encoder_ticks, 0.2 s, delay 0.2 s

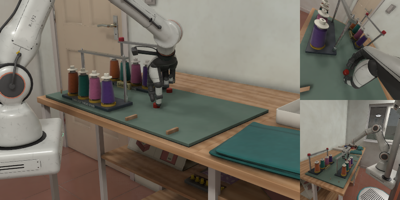R joints -15 21 107 31 61 -121, 534 264 47, 0 0 -100, 0 100 0, 37, tips 21 37 177, 33 95 178, 9 95 177, -14 57 94, -30 56 84. Torso joints 424. Base. Camera 281 -1173 466, 15 95 -28, 99 -17 -3
1879,2287,3265,2399,2740,667,37,21,37,177,33,95,178,9,95,177,-14,57,94,-30,56,84,424,0,0,2048

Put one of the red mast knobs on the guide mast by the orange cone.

1879,2299,3273,2418,2724,652,37,22,36,176,33,96,177,9,96,178,-14,57,94,-30,55,84,424,0,0,2048
